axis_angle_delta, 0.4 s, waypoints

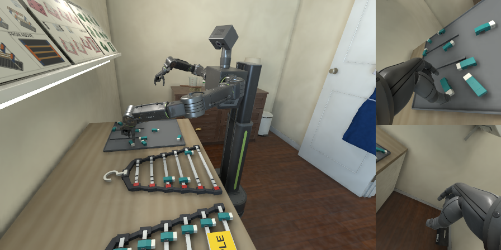R 441 -403 223, 0 0 -100, 96 -26 0, 36, tips 13 6 105, 12 72 106, 5 36 62, -8 34 56, -18 33 50. L 629 175 45, -1 0 -100, -43 90 0, 37, tips 13 -6 105, 13 -73 105, 5 -37 63, -8 -34 56, -18 -33 50. Base. Camera 500 1042 523, -19 -89 -42, -98 20 4

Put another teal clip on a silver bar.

right position: 0.0 0.0 0.0; rotation: -0.65 0.75 0.11 0.1; gripper: 3.6; thumb: 0.0 0.0 0.0; index: 0.0 0.0 0.0; middle: 0.0 0.0 0.0; ring: 0.0 0.0 0.0; little: -0.1 0.0 -0.1
left position: 0.0 0.1 -2.3; rotation: 0.29 -0.95 0.11 0.5; gripper: 3.7; thumb: 0.0 -0.1 0.0; index: 0.0 0.1 0.0; middle: 0.0 0.0 -0.1; ring: 0.0 0.0 0.0; little: 0.0 0.0 -0.1
base: 0.0 0.0 0.0
